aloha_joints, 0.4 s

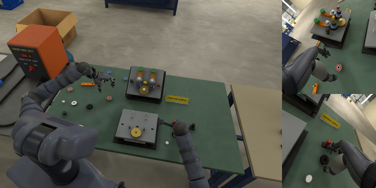R joints 45 40 -46 106 37 -79 38, 580 -184 36, 0 0 -100, 99 15 0, 48, tips 15 15 124, 24 78 125, 7 78 125, -10 40 66, -21 39 60. L joints 51 60 -37 105 68 -74 13, 563 312 133, 0 0 -100, -94 34 0, 70, tips 15 -4 125, 24 -89 125, 6 -90 125, -10 -40 66, -21 -39 60. Torso joints 670. Base. Camera 8 -259 938, 58 33 -74, 53 -85 4
[0.890, 1.052, -0.654, 1.826, 1.183, -1.300, 0.222, 0.73, 0.015, -0.004, 0.125, 0.024, -0.089, 0.125, 0.006, -0.090, 0.125, -0.010, -0.040, 0.066, -0.021, -0.039, 0.060, 0.790, 0.693, -0.806, 1.848, 0.644, -1.376, 0.670, 0.50, 0.015, 0.015, 0.124, 0.024, 0.078, 0.125, 0.007, 0.078, 0.125, -0.010, 0.040, 0.066, -0.021, 0.039, 0.060, 0.670, 0.000, 0.000, 0.000]

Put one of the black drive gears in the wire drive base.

[0.890, 1.052, -0.654, 1.827, 1.183, -1.300, 0.223, 0.73, 0.015, -0.004, 0.125, 0.024, -0.089, 0.125, 0.006, -0.089, 0.125, -0.010, -0.040, 0.066, -0.021, -0.039, 0.060, 0.753, 0.695, -0.815, 1.829, 0.617, -1.329, 0.668, 0.50, 0.015, 0.015, 0.124, 0.023, 0.078, 0.125, 0.007, 0.078, 0.125, -0.010, 0.040, 0.065, -0.021, 0.039, 0.060, 0.670, 0.000, 0.000, 0.000]
